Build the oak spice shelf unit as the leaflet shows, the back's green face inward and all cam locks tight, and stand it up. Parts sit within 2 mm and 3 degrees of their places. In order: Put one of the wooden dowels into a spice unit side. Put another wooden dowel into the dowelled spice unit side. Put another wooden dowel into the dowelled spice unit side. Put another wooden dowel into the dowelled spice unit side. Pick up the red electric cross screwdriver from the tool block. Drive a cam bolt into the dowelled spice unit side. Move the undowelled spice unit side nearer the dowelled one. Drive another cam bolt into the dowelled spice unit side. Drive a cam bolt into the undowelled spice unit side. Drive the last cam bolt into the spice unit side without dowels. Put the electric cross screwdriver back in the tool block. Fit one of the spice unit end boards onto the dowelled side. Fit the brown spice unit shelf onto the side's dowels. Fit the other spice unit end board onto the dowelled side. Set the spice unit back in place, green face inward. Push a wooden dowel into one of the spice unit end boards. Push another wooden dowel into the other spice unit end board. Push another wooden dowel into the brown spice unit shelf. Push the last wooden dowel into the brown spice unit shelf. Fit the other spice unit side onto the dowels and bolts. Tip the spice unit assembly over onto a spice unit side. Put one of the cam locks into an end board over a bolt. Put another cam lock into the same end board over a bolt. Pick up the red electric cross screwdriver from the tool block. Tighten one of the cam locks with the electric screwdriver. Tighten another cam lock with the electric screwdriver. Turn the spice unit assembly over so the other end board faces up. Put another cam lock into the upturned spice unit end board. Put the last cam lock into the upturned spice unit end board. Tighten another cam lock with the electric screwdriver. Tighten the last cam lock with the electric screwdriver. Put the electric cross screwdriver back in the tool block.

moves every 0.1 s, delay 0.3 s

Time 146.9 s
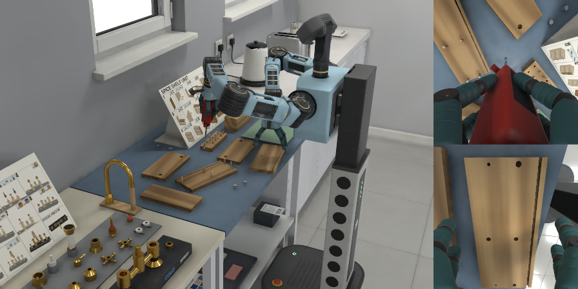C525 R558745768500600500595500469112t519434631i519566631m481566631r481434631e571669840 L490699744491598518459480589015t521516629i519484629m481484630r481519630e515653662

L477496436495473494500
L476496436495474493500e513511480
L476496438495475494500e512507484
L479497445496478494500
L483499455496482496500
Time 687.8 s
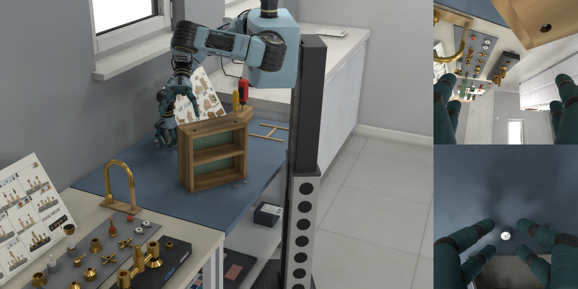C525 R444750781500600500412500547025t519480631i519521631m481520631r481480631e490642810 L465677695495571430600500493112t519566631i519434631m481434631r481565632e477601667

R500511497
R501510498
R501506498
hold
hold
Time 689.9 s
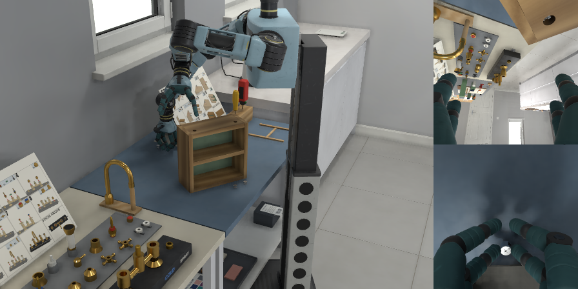C525 R443753780500600500412500547008t519488631i519512631m481514632r481486632e490645807 L464675692495571430600500493112t519566631i519434631m481434631r481565632e477600665

R509428481500495500500m500496499e503463520 L481461439e516471448
R509427481500495499500m500495499r500504499 L481460438
R509427481500495499500r500505498 L481460439
R509427481500495499500m500495498 L481460438
R509427480500495499500m500495498 L481460439
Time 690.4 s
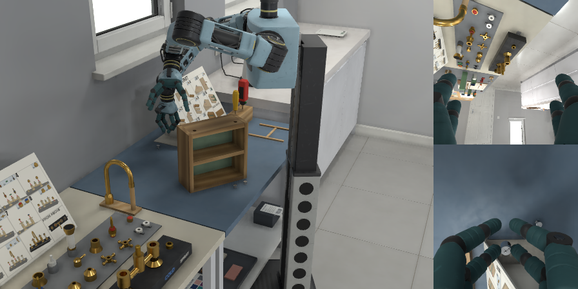C525 R445726774499600500409499542008t519488631i519512631m481514632r481486632e491631818 L456661670495572430600500493112t519566631i519434631m481434631r481565632e480589645

R509428479500494499500r500505498 L482460439e528486461
R512436473501494498500r500506498 L483462442
R515448465501494498500m500494497 L484466447
R520465453501495499500 L487473458
R523480443500495499500 L491480470
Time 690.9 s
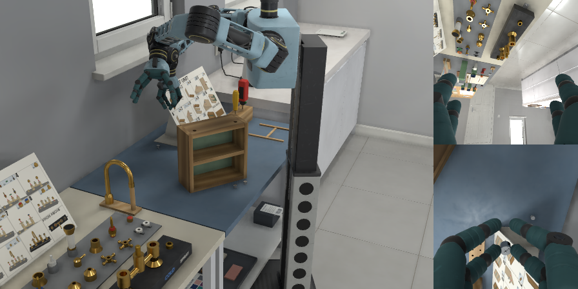C525 R449696765499600500406499535008t519488631i519512631m481513632r481487631e494618824 L448644644495572431600500493112t519566631i519434631m481434631r481565632e491581624

R526491435500495499500r500507498e469497463 L495489483
R528497432500494499500m500493498e467500454 L498494492
R529499430499494500500e469501450
R529500430499495500500r500507497e471502443 L502499500
R530499429499495500500m500493497e475503440
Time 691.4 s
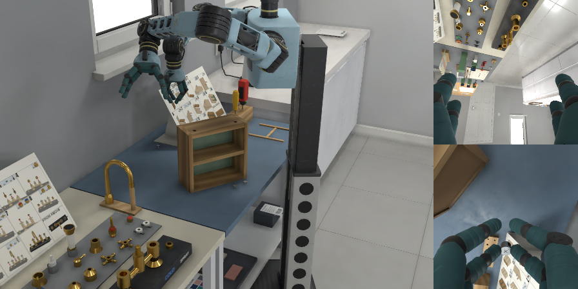C525 R458684744500600501404499528008t519488631i519512631m481513631r481487632e486614815 L443635630495572430600500493112t519566631i519434631m481434631r481565632e499579615

R530499430499495500500
R529499431499495500500m500492497r500507497
R527500435499495500500r500508497
R523501446499496500500
R518503459498497500500
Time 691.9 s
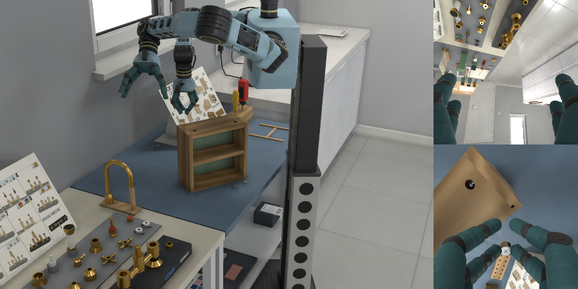C525 R470684714500600501402500520008t519488631i519512631m481513631r481487631e474614791 L443635630495571430600500493112t519566631i519434631m481434631r481565632e499579615

R511507476498498500500m500491497
R506512488
R502515497
R501515500r500509497
R501511501
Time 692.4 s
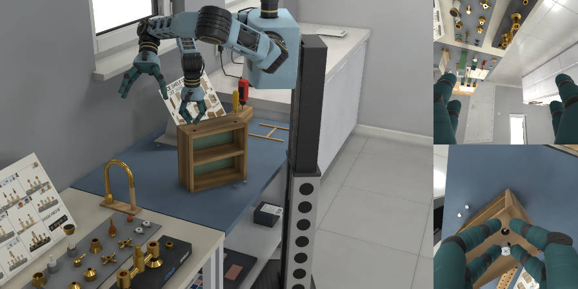C525 R478685695500600501401500515008t519488631i519512631m481513631r481487631e472617770 L443635629495571430600500493112t519566631i519434631m481434631r481565632e499579615

hold
hold
Rm500490496
hold
Rr500510497
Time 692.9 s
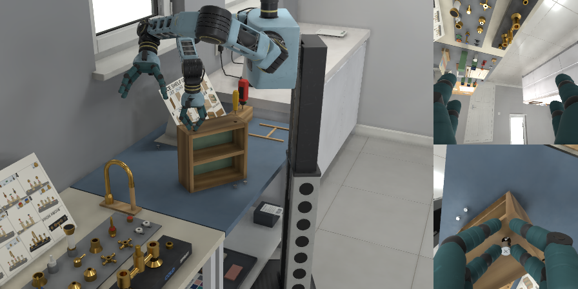C525 R478690694500600500401500515008t519488631i519512631m481513631r481487631e472619769 L443635629495571430600500493112t519566631i519434631m481434631r481565632e499579615

hold
Rr500510496
R501500502 L501499503
Rm500489496 L501499504
R501500503r500510496
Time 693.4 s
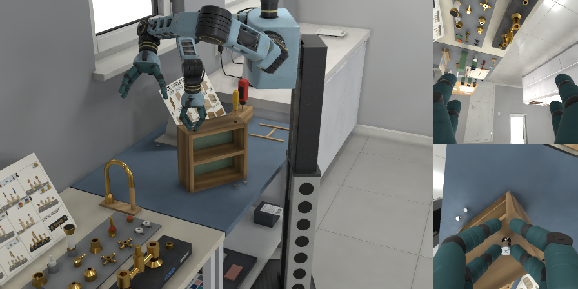C525 R478690694500600500401500515008t519488631i519512631m481513631r481487632e472619769 L443635629495571430600500493112t519566631i519434631m481434631r481565632e499579615

hold
hold
hold
R501503501500502500500
R501506502500503500500r500511496
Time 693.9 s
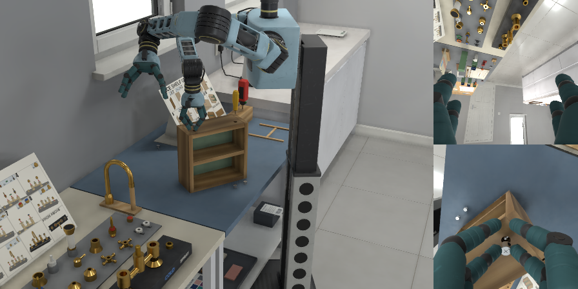C525 R478691694500600500401500515008t519488631i519512631m481513631r481487631e472619769 L443635630495571430600500493112t519566631i519434631m481434631r481565632e499579616

R501508503500504500500
R501508503500504500500m500488496
R501508502r500511495
R501507501m500488495 L502499502
R501504501
hold
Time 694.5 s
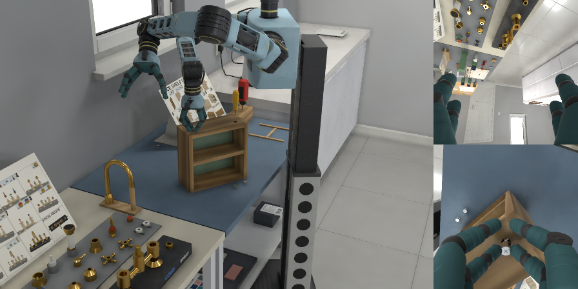C525 R477693695500600500402500519008t519488631i519512631m481513631r481487631e472621769 L443635630495571430600500493112t519566631i519434631m481434631r481565632e499579616

hold
R501501502m500487495
Rr500511496
hold
hold
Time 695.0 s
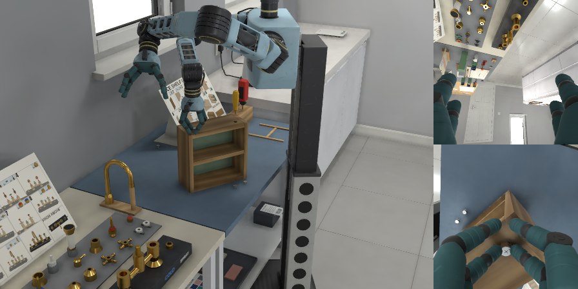C525 R477695695500600500402500520008t519488631i519512631m481513631r481488631e472621769 L443635630495571430600500493112t519566631i519434631m481434631r481565632e499579616

R501496502m500487494
R501492502
R501489501m500486494
R501488501
R502491501
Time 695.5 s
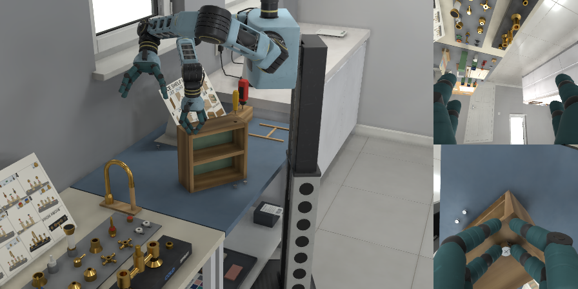C525 R477694695500600500402500520008t519488631i519512631m481513631r481488631e472621769 L443635630495571430600500493112t519566631i519434631m481434631r481565632e499579616

R502495501
Rr500512496 L501499501
hold
hold
Rr500513495
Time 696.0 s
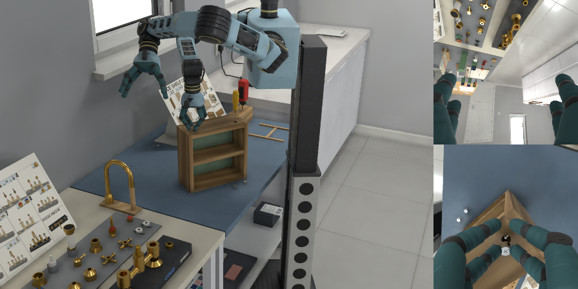C525 R477691695500600500402500520008t519488631i519512631m481512631r481487631e472620770 L443635630495571430600500493112t519566631i519434631m481434631r481565632e499579616

hold
R501502501
R501505501
R500508502
R500509502
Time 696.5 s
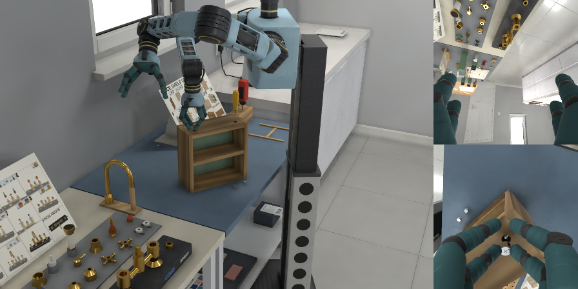C525 R477691695500600500402500520008t519488631i519512631m481512631r481487632e472620770 L443635630495571430600500493112t519566631i519434631m481434631r481565632e499579616

R501509502m500486494r500514494
R501507501
R501505501
hold
hold
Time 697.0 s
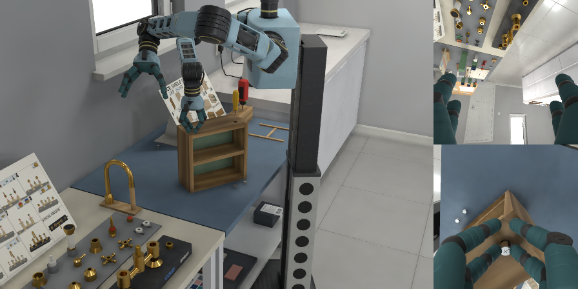C525 R477694695500600500402500520008t519488631i519512631m481512631r481487631e472621769 L443635630495571430600500493112t519566631i519434631m481434631r481565632e499579616

Rr500514494
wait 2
Rt500492500i500509500m500495496r500505495
Rm500497496r500504495
Rm500498496r500502495
Ri500506501m500499498r500502497
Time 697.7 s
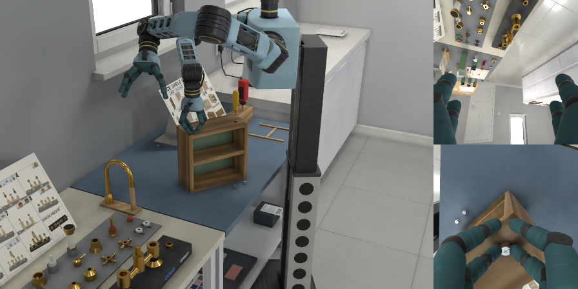C525 R477695695500600500402500520008t519488631i519512631m481512631r481487631e472622769 L443635630495571430600500493112t519566631i519434631m481434631r481565632e498579616

Ri500505501m500500499r500501498
Rm500502500r500499500
Ri500504501m500503500r500498501
Ri500502501m500504501r500497502
Rm500505502r500496502
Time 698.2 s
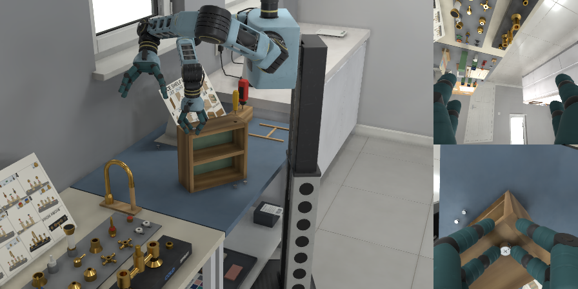C525 R477695695500600500402500520024t519480631i519520631m481513629r481486628e472622769 L443635630495571430600500493112t519566631i519434631m481434631r481565632e498579616

Rm500505502r500496502
Rr500496502
Ri500501500m500502501
R501499501
R501494501
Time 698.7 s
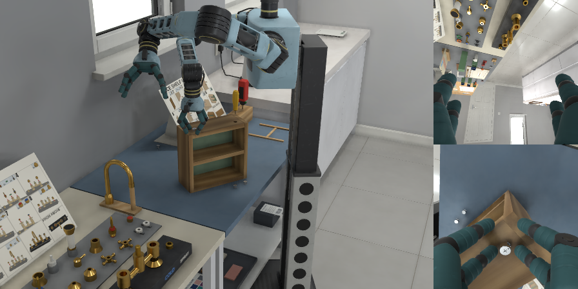C525 R477695695500600500402500520025t519480631i519521631m481520630r481481630e472622769 L443635630495571430600500493112t519566631i519434631m481434631r481565632e498579616

R500489501
R494489502i500499500
R488493503
R488499504
R492503503
R497506502
